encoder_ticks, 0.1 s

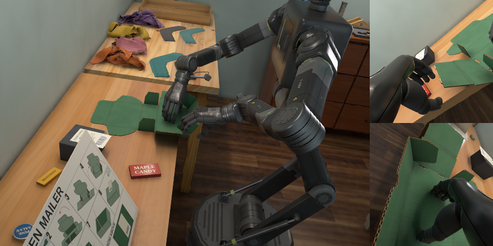R joints 43 28 -67 90 65 -54 -29, 415 -19 817, 1 -1 -100, 22 98 0, 84, tips 15 -3 124, 21 96 125, 4 97 125, -13 97 122, -27 96 106. L joints 47 71 -99 139 -22 -69 99, 339 232 914, 38 -1 -93, -93 4 -38, 42, tips 15 -18 124, 21 -75 126, 4 -75 125, -12 -74 122, -27 -76 109. Torso joints 374. Base. Camera 359 1249 1580, 1 -85 -53, -99 -10 13
2533,2365,1289,3072,2791,1439,1720,84,15,-3,124,21,96,125,4,97,125,-13,97,122,-27,96,106,2581,2855,924,3633,1795,1267,3178,42,15,-18,124,21,-75,126,4,-75,125,-12,-74,122,-27,-76,109,374,0,0,2048

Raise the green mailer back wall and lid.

2536,2358,1281,3061,2784,1427,1726,85,15,-3,124,21,96,125,4,99,126,-12,97,122,-27,98,106,2720,2877,918,3635,2043,1381,3027,35,15,-21,124,21,-70,126,4,-72,125,-12,-71,122,-27,-75,109,373,0,0,2048
